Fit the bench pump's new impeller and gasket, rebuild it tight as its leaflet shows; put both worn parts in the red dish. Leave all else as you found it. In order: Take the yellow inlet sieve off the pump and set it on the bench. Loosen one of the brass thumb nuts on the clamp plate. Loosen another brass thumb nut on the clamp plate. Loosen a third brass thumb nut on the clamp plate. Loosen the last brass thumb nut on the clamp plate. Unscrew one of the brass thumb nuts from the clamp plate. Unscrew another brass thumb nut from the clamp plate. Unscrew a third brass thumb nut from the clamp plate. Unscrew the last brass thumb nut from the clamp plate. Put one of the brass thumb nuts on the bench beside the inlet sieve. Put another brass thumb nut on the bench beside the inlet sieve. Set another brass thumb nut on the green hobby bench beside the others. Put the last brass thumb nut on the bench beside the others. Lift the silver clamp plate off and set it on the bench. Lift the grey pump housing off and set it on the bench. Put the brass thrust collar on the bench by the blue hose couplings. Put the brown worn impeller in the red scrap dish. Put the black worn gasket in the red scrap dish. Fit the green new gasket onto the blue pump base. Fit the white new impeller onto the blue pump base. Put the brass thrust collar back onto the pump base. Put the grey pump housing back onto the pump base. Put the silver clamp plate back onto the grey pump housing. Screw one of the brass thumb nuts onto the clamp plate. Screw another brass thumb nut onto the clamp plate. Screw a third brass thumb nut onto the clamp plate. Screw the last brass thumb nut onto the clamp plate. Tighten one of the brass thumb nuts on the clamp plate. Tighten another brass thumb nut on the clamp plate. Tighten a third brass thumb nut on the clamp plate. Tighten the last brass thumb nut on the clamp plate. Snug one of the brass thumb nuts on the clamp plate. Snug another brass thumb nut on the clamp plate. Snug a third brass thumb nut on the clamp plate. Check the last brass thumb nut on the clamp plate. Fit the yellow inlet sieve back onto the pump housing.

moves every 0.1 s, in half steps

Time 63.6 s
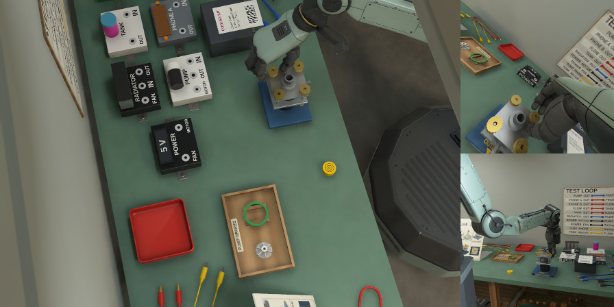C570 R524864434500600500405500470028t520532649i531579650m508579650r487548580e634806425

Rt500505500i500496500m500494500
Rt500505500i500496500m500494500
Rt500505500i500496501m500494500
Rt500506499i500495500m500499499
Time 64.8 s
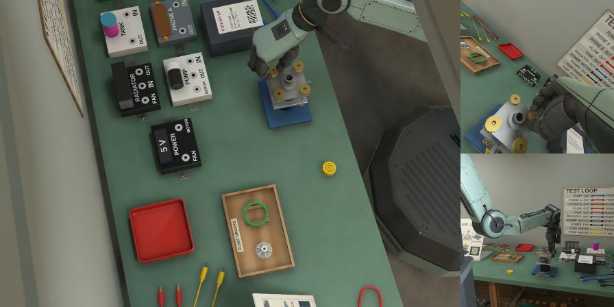C570 R524865435500600500405500470014t520539648i532573649m512571649r487549573e634806425

Rt506543479r500501497
R502500496498498498500
R502500496498484498500r500501497
R502500496500470500500
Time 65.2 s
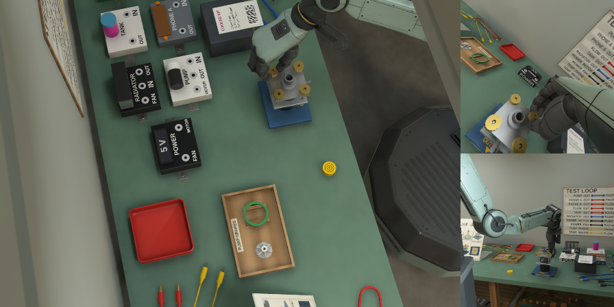C570 R524865435500600500406500465014t521539648i532573649m512571649r487550570e633805426

R502500496500458500500
R503500494500452500500m495479489r500502499
R505500495498450500500
R505500495498450500500
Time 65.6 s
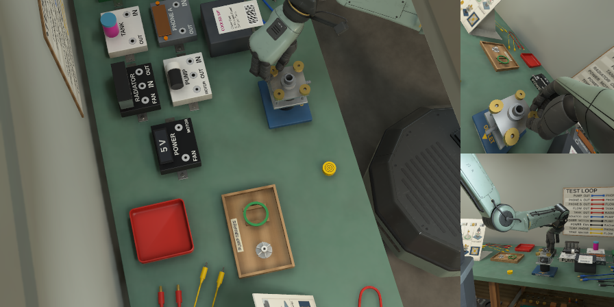C570 R523865435500600501423500436012t527540648i532573649m511568648r487551568e625801430

R507500495498454498500t498543478m495482490r500501499
R509500493498462498500m496484491
R507500495500478500500t495542479m498486492
hold
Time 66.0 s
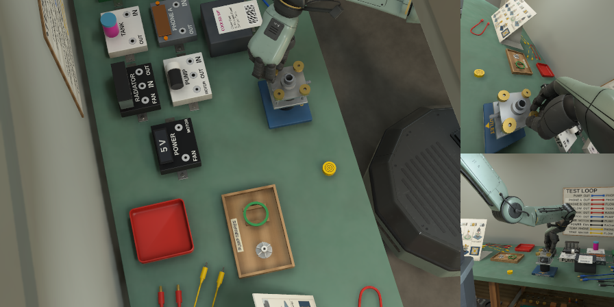C570 R523865435500600500442500418009t529542647i532573649m508566648r487552567e617795434

Rt493541480i495478491m499487493
hold
Rt495531487i496483494m500490495
R502500498t498511496i500494498m501496498
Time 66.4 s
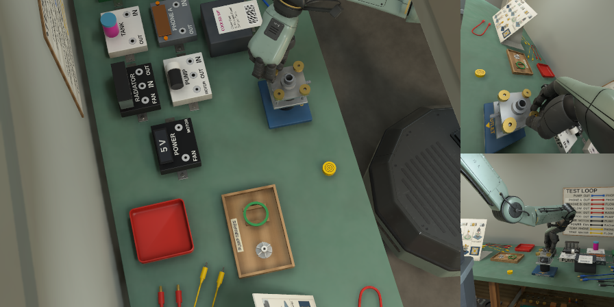C570 R524865435500600500443500418009t529542648i531574649m507566648r487552567e617795434

R500500500t501499500i501500500m501500500
Rt500499500
Rt499499500i500501500m500501500
hold
Rt499498499i500503499m500503499
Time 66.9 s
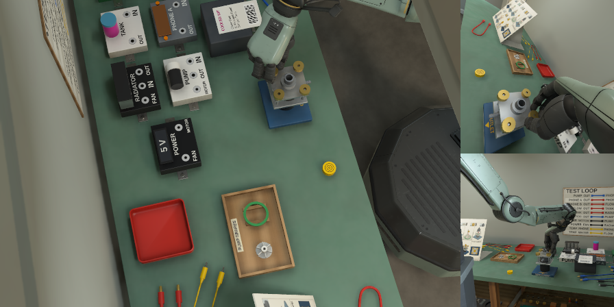C570 R523865435500600500443500418013t530539648i532576650m507567648r487552567e617795434

Rt496493500i499507500m501511500r500498503
Rt491490500i499510500m501516500r500497507
Rt492494501i499508501m501516501r500497508
R500500500500502500500t494498501i499506501m500507502r500498508
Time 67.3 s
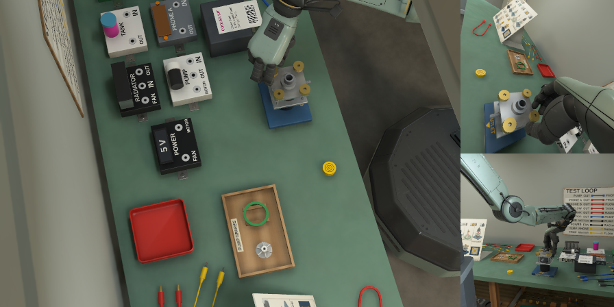C570 R524865435500600500443500418034t523531648i531584649m508582648r487549573e617795434

R500496500500512500500m500500502r500499506
R500492500500528500500i499502500
R500488498500544500500t499500500i500498500m500497500
R502484498500554500500i500496500
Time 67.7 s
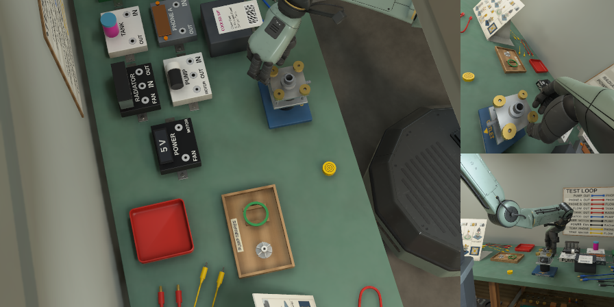C570 R523863435500600500427500431034t520531649i530587650m508582650r487548579e623799431

R502482496500560500500i500495500
R502482496502562500500i500496500
R500484498502558500500
R500484498500554500500
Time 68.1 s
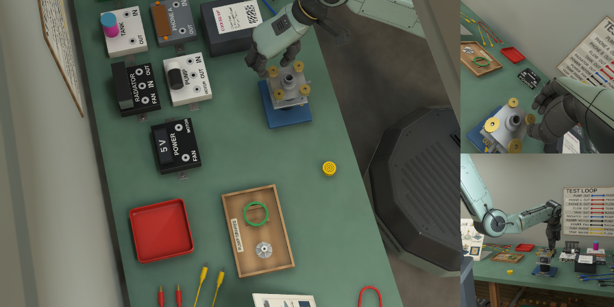C570 R524859434500600500404500471031t520531649i531582650m508581650r487548579e634806425

R500488498500542500500
R502494496502526500500
R500496498502514500500
hold
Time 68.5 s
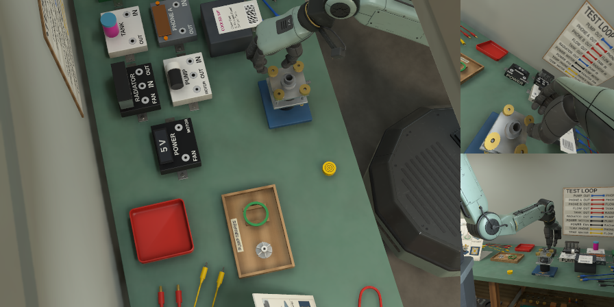C570 R524857434500600500400500494031t520531649i531581650m508581650r487548579e637808422

hold
hold
hold
hold
R502518500
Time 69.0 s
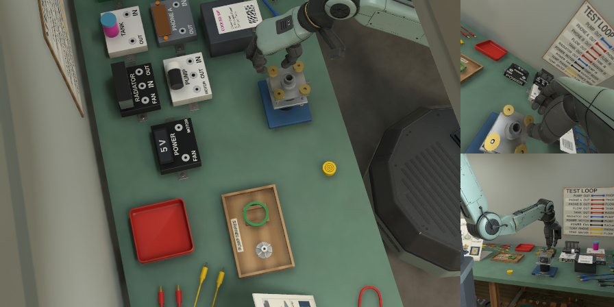C570 R524857434500600500400500494031t520531649i531581650m508581650r487548579e637808422

R502536500
R502536500
R500526500
R500514500
